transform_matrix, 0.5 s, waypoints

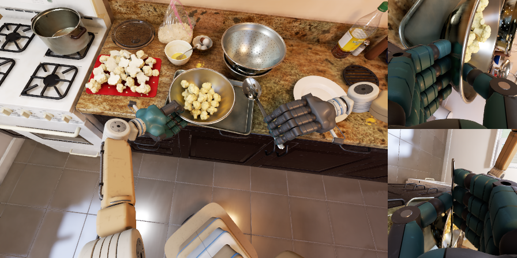R 326 -436 165, 35 84 -42, 17 38 91, 0, tips 0 -12 178, 43 10 182, 14 10 182, -14 10 182, -43 10 182. L 622 -221 85, 4 -85 -53, 2 -53 85, 10, tips 0 23 180, 43 -13 183, 14 -13 183, -14 -13 183, -43 -13 183. Camera 320 -35 731, 30 -28 -91, -62 -78 4
right matrix: -0.922 0.173 0.347 0.326 0.388 0.379 0.840 -0.436 0.014 0.909 -0.417 0.165; gripper: 0.000; thumb: 0.000 -0.012 0.178; index: 0.043 0.010 0.182; middle: 0.014 0.010 0.182; ring: -0.014 0.010 0.182; little: -0.043 0.010 0.182
left matrix: 0.999 0.019 0.038 0.622 0.042 -0.529 -0.848 -0.221 0.004 0.849 -0.529 0.085; gripper: 0.010; thumb: 0.000 0.023 0.180; index: 0.043 -0.013 0.183; middle: 0.014 -0.013 0.183; ring: -0.014 -0.013 0.183; little: -0.043 -0.013 0.183

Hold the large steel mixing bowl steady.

right matrix: -0.701 0.244 0.670 0.411 0.704 0.081 0.706 -0.310 0.118 0.966 -0.228 0.192; thumb: 0.000 0.006 0.170; index: 0.043 0.000 0.177; middle: 0.014 -0.001 0.177; ring: -0.014 0.001 0.178; little: -0.043 0.001 0.178
left matrix: 0.999 0.021 0.040 0.622 0.045 -0.519 -0.854 -0.220 0.003 0.854 -0.520 0.086; gripper: 0.000; thumb: 0.000 0.014 0.176; index: 0.043 -0.007 0.181; middle: 0.014 -0.007 0.181; ring: -0.014 -0.007 0.181; little: -0.043 -0.007 0.181
